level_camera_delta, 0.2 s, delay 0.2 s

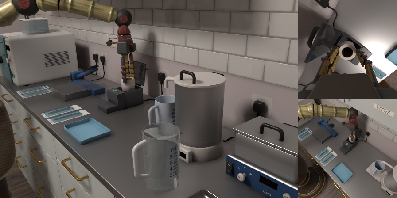R -118 378 1370, 1 100 0, -26 1 -96, 64. Camera 519, -1 34 94, 100 4 0

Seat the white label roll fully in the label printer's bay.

R499543499500500500496
